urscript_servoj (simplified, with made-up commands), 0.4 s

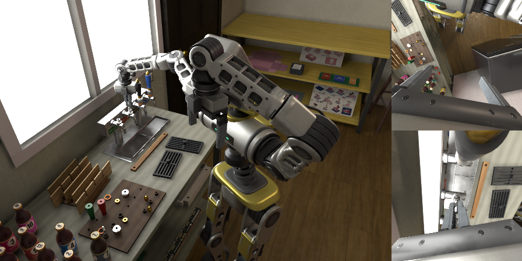R joints 62 110 -83 65 -73 77 83, 156 -725 254, 0 0 -100, -77 64 0, 7. L joints 154 32 -99 89 -33 115 -114, 280 136 643, 0 0 -100, 0 100 0, 110. Torso joints 485. Base. Camera 665 661 1124, -45 -67 -59, -82 57 -1
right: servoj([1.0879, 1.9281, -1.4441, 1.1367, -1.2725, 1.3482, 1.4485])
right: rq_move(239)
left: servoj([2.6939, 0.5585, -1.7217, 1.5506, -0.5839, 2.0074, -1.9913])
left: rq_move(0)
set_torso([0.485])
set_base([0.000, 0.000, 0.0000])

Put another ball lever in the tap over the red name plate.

right: servoj([1.0878, 1.9261, -1.4508, 1.1360, -1.2702, 1.3419, 1.4474])
right: rq_move(254)
set_base([0.000, 0.000, 0.0002])
